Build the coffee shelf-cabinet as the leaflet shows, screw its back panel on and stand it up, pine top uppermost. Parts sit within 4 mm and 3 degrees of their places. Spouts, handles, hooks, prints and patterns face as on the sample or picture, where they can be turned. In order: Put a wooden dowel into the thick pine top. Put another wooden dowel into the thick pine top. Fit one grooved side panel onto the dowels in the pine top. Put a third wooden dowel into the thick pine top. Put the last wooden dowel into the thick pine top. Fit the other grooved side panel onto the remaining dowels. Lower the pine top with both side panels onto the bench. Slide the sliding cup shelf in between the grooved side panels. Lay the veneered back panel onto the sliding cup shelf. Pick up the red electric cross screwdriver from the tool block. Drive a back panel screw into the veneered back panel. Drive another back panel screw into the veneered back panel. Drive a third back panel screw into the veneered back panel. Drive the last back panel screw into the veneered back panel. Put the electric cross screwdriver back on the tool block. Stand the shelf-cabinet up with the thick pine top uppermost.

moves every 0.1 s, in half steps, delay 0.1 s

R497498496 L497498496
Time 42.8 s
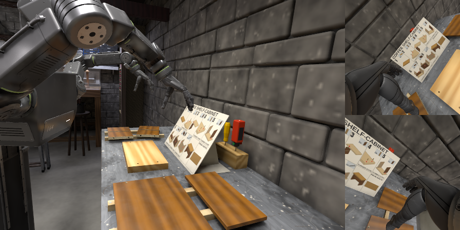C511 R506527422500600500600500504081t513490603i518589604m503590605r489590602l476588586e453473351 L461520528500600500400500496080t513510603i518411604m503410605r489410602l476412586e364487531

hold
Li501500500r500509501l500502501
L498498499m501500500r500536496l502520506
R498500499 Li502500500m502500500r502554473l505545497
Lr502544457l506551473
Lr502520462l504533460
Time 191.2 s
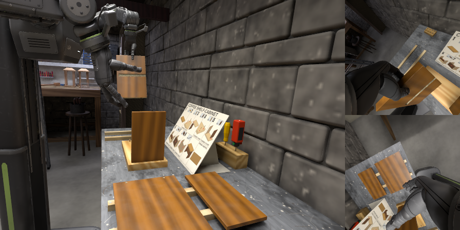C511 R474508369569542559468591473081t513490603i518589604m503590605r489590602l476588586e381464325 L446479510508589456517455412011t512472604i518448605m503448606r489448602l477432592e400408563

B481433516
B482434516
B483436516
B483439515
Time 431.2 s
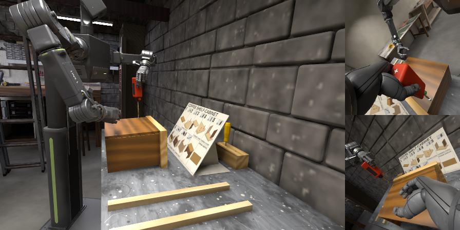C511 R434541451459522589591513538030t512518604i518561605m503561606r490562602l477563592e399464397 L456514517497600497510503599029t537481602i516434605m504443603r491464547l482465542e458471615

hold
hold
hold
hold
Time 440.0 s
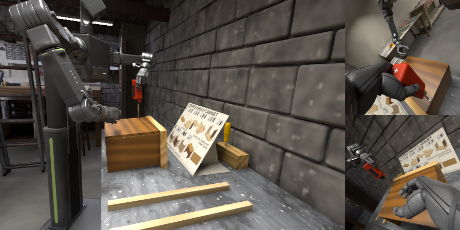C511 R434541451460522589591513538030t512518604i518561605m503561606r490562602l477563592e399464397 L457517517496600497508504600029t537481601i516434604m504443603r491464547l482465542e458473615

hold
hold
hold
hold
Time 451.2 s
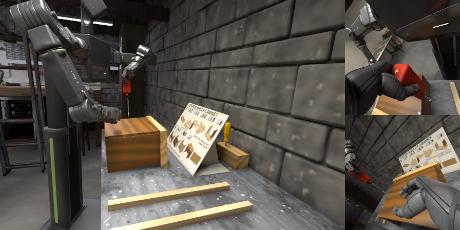C511 R434541451459522589591513539030t512518604i518561605m503561606r490562602l477563592e399464397 L438509521495600504559500581029t536481602i516434605m504443603r491464547l482465542e459470613

L415486404501540503500
L430488423499532502500
L446490443499524502500
L467494469500514500500t493472491m500509497
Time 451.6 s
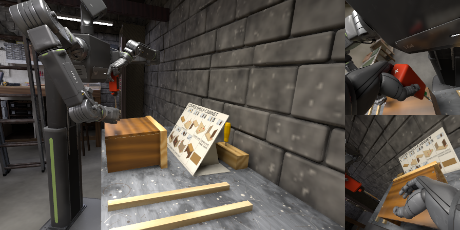C511 R434541450459522589591513539030t512518604i518561605m503561606r490562602l477563592e399464397 L425507505495600506576500565029t536481602i516434605m504443603r491464547l482465542e467468588

hold
hold
L497498501497500501500
hold
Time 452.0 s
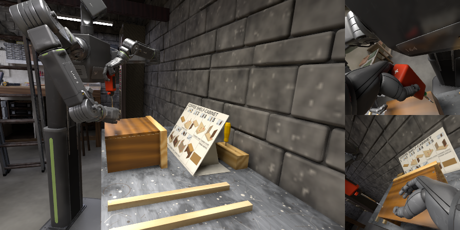C511 R434541451459522589591513539030t512518604i518561605m503561606r490562602l477563592e399464397 L422507502496600507579499562029t536481602i515434605m503443604r491464547l482465542e468468581

hold
hold
L498496504
L498500504502500501500
L500504504
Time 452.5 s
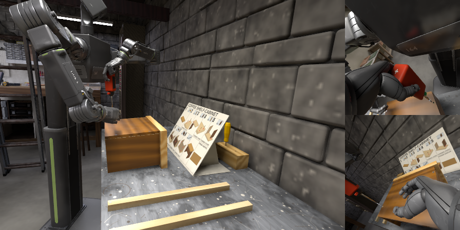C511 R434541451459522589591513538030t512518604i518561605m503561606r490562602l477563592e399464397 L422507502495600506578500562029t536481602i515434605m503443604r491464547l482465542e468468582

L501508503
L499510502
L498508504
hold
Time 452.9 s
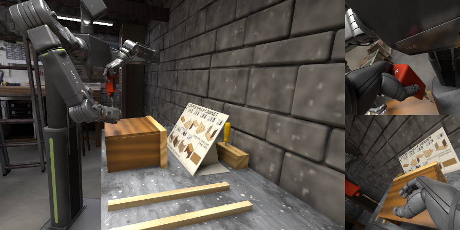C511 R434541451459522589591513538030t512518604i518561605m503561606r490562602l477563592e399464397 L422508502495600506578500562029t536481602i515434605m503443604r491464547l482465542e468469582

L498500504
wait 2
L497498501
L497498501499500502500
hold
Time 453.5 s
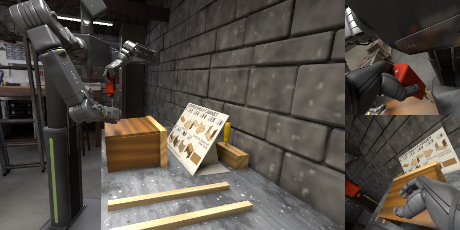C511 R434541451459522589591513538030t512518604i518561605m503561606r490562602l477563592e399464397 L422509502495600506578500562029t536481602i515434605m503443604r491464547l482465542e468470582

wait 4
L496498503
L496500503501500498500
hold
L498500504
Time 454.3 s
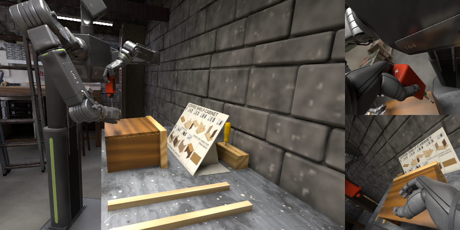C511 R434541451459522589591513538030t512518604i518561605m503561606r490562602l477563592e399464397 L422509502494600506578501562029t536481602i515434605m503443604r491464547l482465542e468470582

L498502504
L498504504
L498504504e500498500
L498504504e500498500
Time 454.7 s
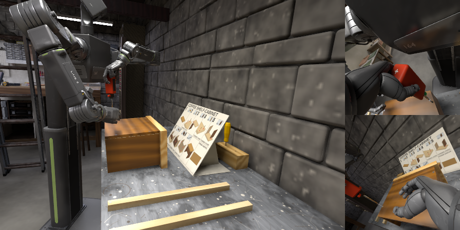C511 R434541451459522589591513538030t512518604i518561605m503561606r490562602l477563592e399464397 L422510502495600506578500562029t536481602i515434605m503443604r491464547l482465542e468470582

L498506504
L497506501
hold
hold
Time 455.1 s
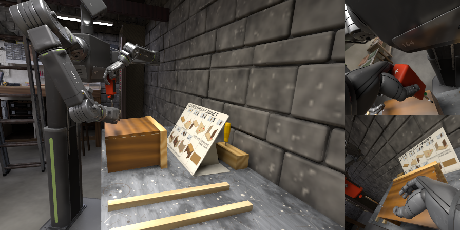C511 R434541451459522589591513538030t512518604i518561605m503561606r490562602l477563592e399464397 L422512502495600506578500562029t536481602i515434605m503443604r491464547l482465542e468470582

L498498504
hold
hold
L499500502
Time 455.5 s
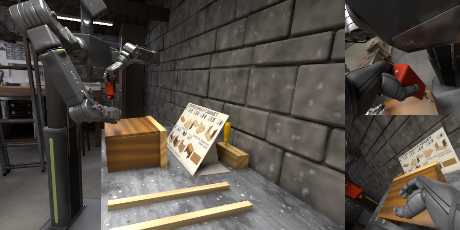C511 R434541451459522589591513538030t512518604i518561605m503561606r490562602l477563592e399464397 L422512502495600506578500562029t536481602i515434605m503443604r491464547l482465542e468471582

L500502500499500502500
L501504498
L500504500
hold
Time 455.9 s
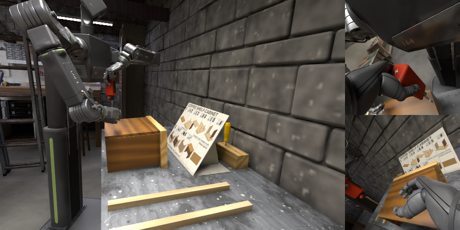C511 R434541451459522589591513538030t512518604i518561605m503561606r490562602l477563592e399464397 L423512502494600506579501562029t536481602i515434605m503443604r491464547l482465542e468471582

L498502504
L495504504
hold
hold
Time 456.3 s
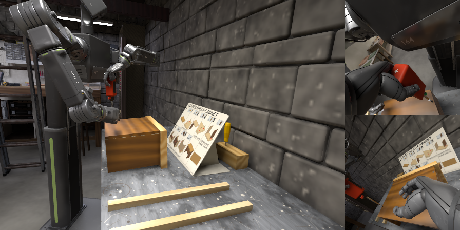C511 R434541451459522589591513538030t512518604i518561605m503561606r490562602l477563592e399464397 L423513502494600506578501562029t536481602i515434605m503443604r491464547l482465542e468472582

hold
L500498504
L499496502499500497500
L499494502
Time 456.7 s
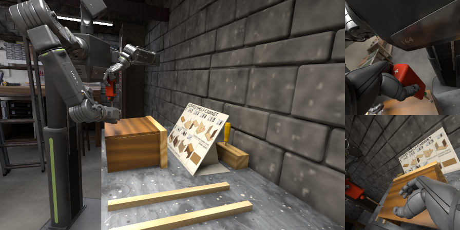C511 R434541451459522589591513538030t512518604i518561605m503561606r490562602l477563592e399464397 L423514502494600506578501562029t536481602i515434605m503443604r491464547l482465542e468472582

L498494499
L498496499
L497500501
L499502502
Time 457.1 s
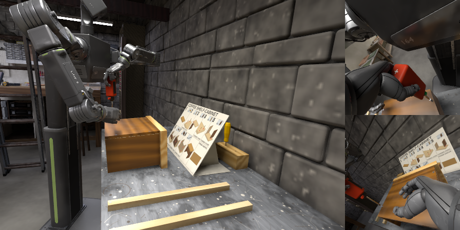C511 R434541451459522589591513538030t512518604i518561605m503561606r490562602l477563592e399464397 L423513501495600506578500562029t536481602i515434605m503443604r491464547l482465542e468472582

L498504504
L498504504
L497506505
hold
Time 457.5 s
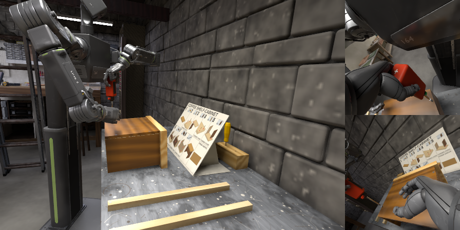C511 R434541451459522589591513538030t512518604i518561605m503561606r490562602l477563592e399464397 L423514501495600506578500562029t536481602i515434605m503443604r491464547l482465542e468472582

hold
hold
hold
hold
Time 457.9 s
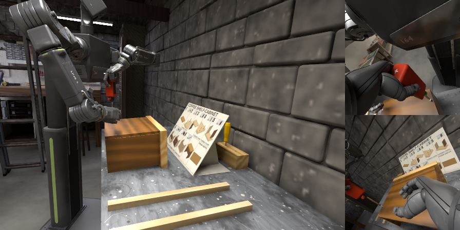C511 R434541451459522589591513538030t512518604i518561605m503561606r490562602l477563592e399464397 L423514502495600506578500562029t537481602i515434605m503444604r491464547l482465542e468472582

hold
hold
hold
hold
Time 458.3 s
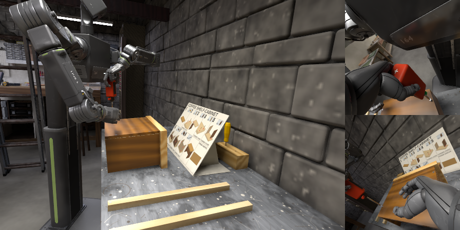C511 R434541451459522589591513538030t512518604i518561605m503561606r490562602l477563592e399464397 L423514502495600506578500562029t537481602i515434605m503444604r491464547l482465542e468472582

L498500504496502500500
L495498504
hold
L496500503
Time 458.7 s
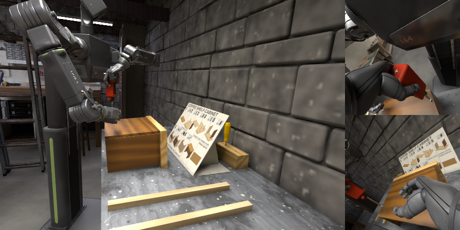C511 R434541451459522589591513538030t512518604i518561605m503561606r490562602l477563592e399464397 L423514502495600505579501562029t537481602i515434605m503444604r491464547l482465542e468473582

L498502504498500499500
hold
L498504504
L499506502
hold
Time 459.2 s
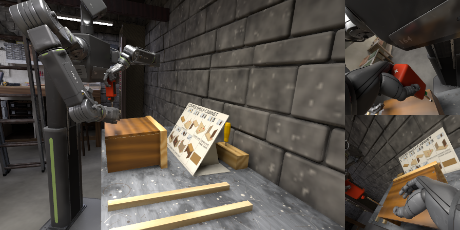C511 R434541451459522589591513538030t512518604i518561605m503561606r490562602l477563592e399464397 L423514502495600505579501562029t537481602i515434605m503444604r491464547l482465542e468473583

L499508502
hold
hold
hold
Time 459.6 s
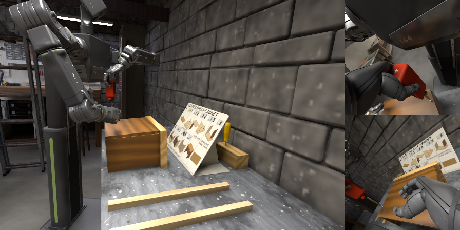C511 R434541451459522589591513538030t512518604i518561605m503561606r490562602l477563592e399464397 L423514502495600505579501562028t538480601i515435605m504444603r491464547l482465542e468473582

hold
hold
hold
hold
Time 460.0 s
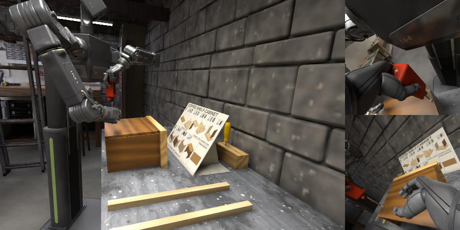C511 R434541451459522589591513538030t512518604i518561605m503561606r490562602l477563592e399464397 L423515502495600505578501562028t538480601i515435605m504444603r491464547l482465542e468473582

L498506504
hold
L499506502
L499506502
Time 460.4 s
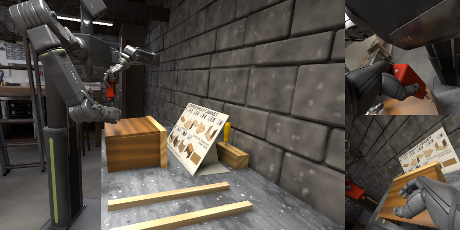C511 R434541451459522589591513538030t512518604i518561605m503561606r490562602l477563592e399464397 L423515502495600505578501562028t538480601i515435605m503444603r491464547l482465542e468473583

hold
hold
hold
L498506504
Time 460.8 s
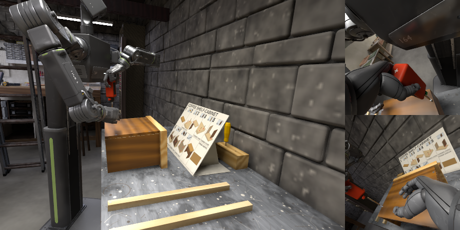C511 R434541451459522589591513538030t512518604i518561605m503561606r490562602l477563592e399464397 L423515502495600505578501562028t538480601i515435605m504444603r491464547l482465542e468473582

hold
hold
L499506502
hold
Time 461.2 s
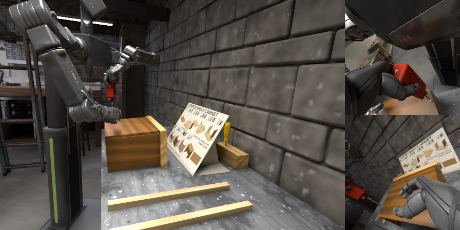C511 R434541451459522589591513538030t512518604i518561605m503561606r490562602l477563592e399464397 L423515502495600505578501562028t538480601i515435605m504444603r491464547l482465542e468473583

hold
hold
hold
hold
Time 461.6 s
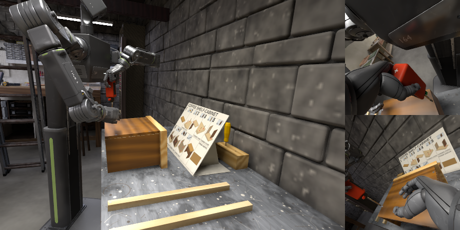C511 R434541451459522589591513538030t512518604i518561605m503561606r490562602l477563592e399464397 L423515502495600505578501562028t538480601i515435605m504445603r491464547l482465542e468473583

hold
hold
hold
L499510502
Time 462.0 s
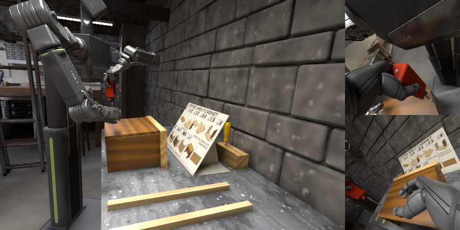C511 R434541451459522589591513538030t512518604i518561605m503561606r490562602l477563592e399464397 L423515502495600505578501562028t538480601i515435605m504445603r491464547l482465542e468473583

L499512502496502500500
L499512502
Lt490473492
L499512502
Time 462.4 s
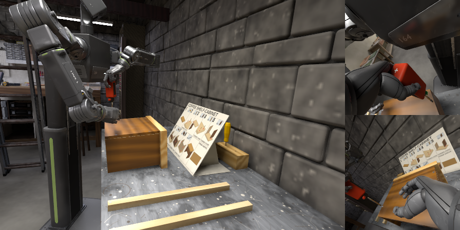C511 R434541451459522589591513538030t512518604i518561605m503561606r490562602l477563592e399464397 L423515502494600504578502562027t539480601i515435605m504445603r491464547l482465542e468474583

hold
L499512502
Lt488473493
hold
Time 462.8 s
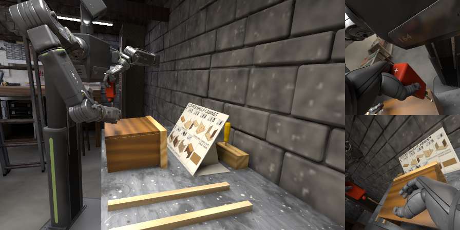C511 R434541451459522589591513538030t512518604i518561605m503561606r490562602l477563592e399464397 L423516502494600504578502562027t539480601i515435605m504445603r491464547l482465542e468474583

hold
L501512503
hold
hold
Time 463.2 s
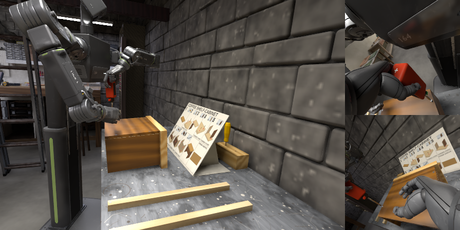C511 R434541451459522589591513538030t512518604i518561605m503561606r490562602l477563592e399464397 L423516502494600504578502562027t539480601i515435605m504445603r491464547l482465542e468474583

hold
Lt487473493
L499512502
hold
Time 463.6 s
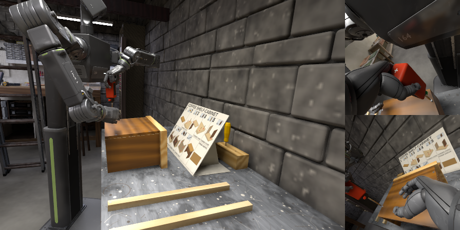C511 R434541451459522589591513538030t512518604i518561605m503561606r490562602l477563592e399464397 L423516502494600504578502562027t539480601i515435605m504445603r491464547l482465542e468474583

hold
hold
hold
Lt486473492
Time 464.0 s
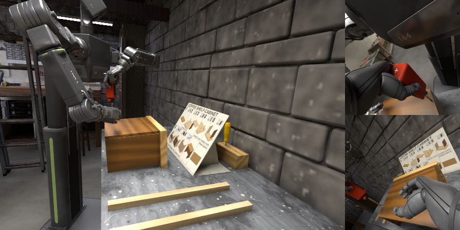C511 R434541451459522589591513538030t512518604i518561605m503561606r490562602l477563592e399464397 L423516502494600504578502562027t539480601i515435605m504445603r491464547l482465542e468474583

hold
hold
L499512502
hold
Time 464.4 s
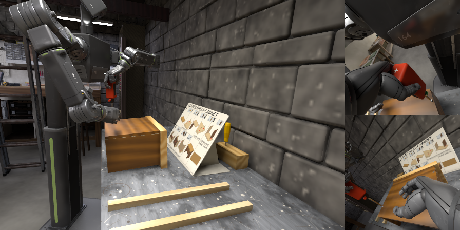C511 R434541451459522589591513538030t512518604i518561605m503561606r490562602l477563592e399464397 L423516502494600504578502562027t539480601i515435605m503445603r491464547l482465542e468474583

hold
Lt485473493
hold
hold
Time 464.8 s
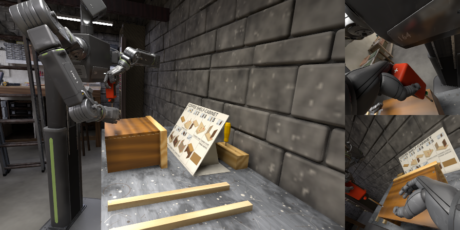C511 R434541451459522589591513538030t512518604i518561605m503561606r490562602l477563592e399464397 L423516502494600504578502562027t538480601i515435605m503445603r491464547l482465542e468474583

L498512504
hold
hold
L499512502
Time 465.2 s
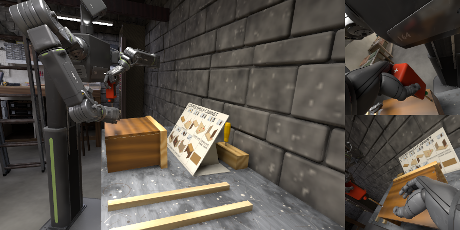C511 R434541451459522589591513538030t512518604i518561605m503561606r490562602l477563592e399464397 L423517502494600504578502562028t538481601i515435605m503445603r491464547l482465542e468475583

hold
hold
hold
L499512502
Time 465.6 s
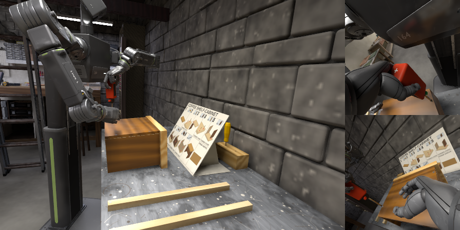C511 R434541451459522589591513538030t512518604i518561605m503561606r490562602l477563592e399464397 L423517502494600504578502562027t538481601i515435605m503445603r491464547l482465542e468475583

hold
Lt484472492
L499512502
hold
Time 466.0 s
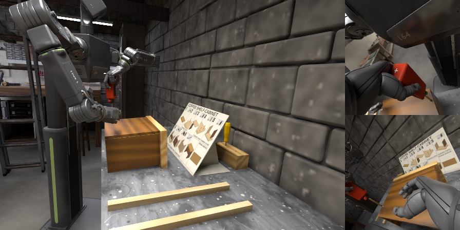C511 R434541451459522589591513538030t512518604i518561605m503561606r490562602l477563592e399464397 L423517502494600504578502562028t538481601i515435605m503445603r491464547l482465542e468475583

L499512502
hold
hold
L499512502
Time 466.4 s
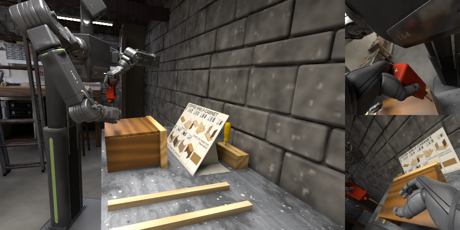C511 R434541451459522589591513538030t512518604i518561605m503561606r490562602l477563592e399464397 L423517502494600504578502562028t538481601i515435605m503445603r491464547l482465542e468475583

hold
L499512502
hold
L499512502
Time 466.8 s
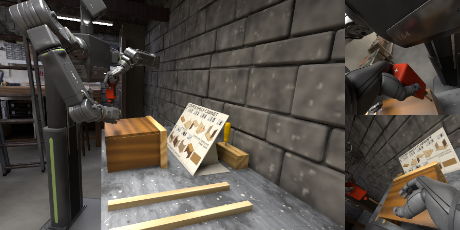C511 R434541451459522589591513538030t512518604i518561605m503561606r490562602l477563592e399464397 L423517502494600505578502562028t538481601i515435605m503445603r491464547l482465542e468475583

hold
L499512502
Le500500500
hold
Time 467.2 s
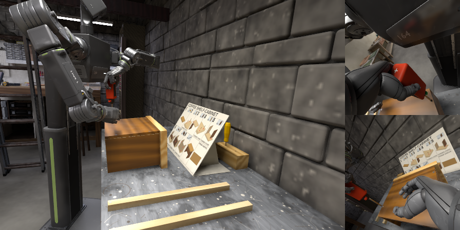C511 R434541451459522589591513538030t512518604i518561605m503561606r490562602l477563592e399464397 L423517502494600505578502562028t538481601i515435605m503445603r491464547l482465542e468475583

L499512502t483472492m501507497
hold
hold
hold
